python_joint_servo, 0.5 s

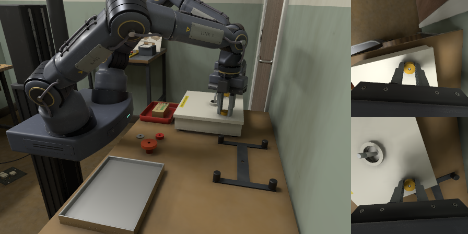R joints -7 55 27 66 -42 77 -31, 569 -43 932, 0 0 -100, 94 -33 0, 25. L joints -20 46 -16 72 -10 66 83, 570 141 932, 0 0 -100, 94 -33 0, 25. Torso joints 481. Base. Camera 572 -795 1254, -20 88 -43, 97 22 1
right.servo_j([-0.118, 0.951, 0.478, 1.155, -0.725, 1.342, -0.532])
right.gripper.move(0.025)
left.servo_j([-0.350, 0.801, -0.273, 1.257, -0.167, 1.159, 1.456])
left.gripper.move(0.025)
torso.move(0.481)
base.move(0.000, 0.000, 0.000)

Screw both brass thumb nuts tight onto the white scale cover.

right.servo_j([-0.229, 0.916, 0.256, 1.151, -0.548, 1.286, 0.481])
right.gripper.move(0.000)
left.servo_j([-0.199, 0.784, -0.006, 1.260, -0.368, 1.189, 0.475])
left.gripper.move(0.000)
torso.move(0.480)
